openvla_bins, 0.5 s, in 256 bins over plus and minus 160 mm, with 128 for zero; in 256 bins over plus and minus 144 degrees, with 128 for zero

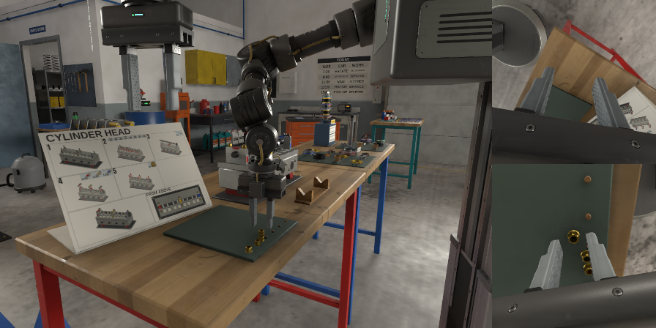R 39 145 802, 0 98 21, 93 8 -37, 30. L -129 -87 444, 0 98 21, -97 -5 23, 48. Base. Camera 343, 0 -98 -21

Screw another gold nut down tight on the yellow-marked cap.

128 138 130 128 128 128 71 128 128 128 128 128 128 110 128 128 128
